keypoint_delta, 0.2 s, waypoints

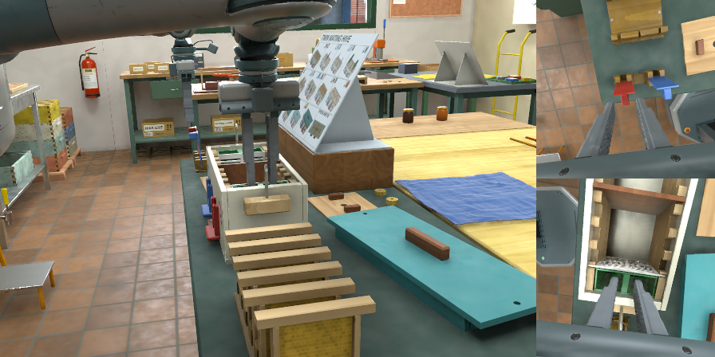R -19 251 838, 0 100 1, 98 0 19, 26. L -240 249 1474, 0 100 0, 19 0 -98, 36. Base. Camera 393, -1 29 96, 100 3 0

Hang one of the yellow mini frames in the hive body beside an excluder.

R501449487499499505501499493 L500500500 B500500500
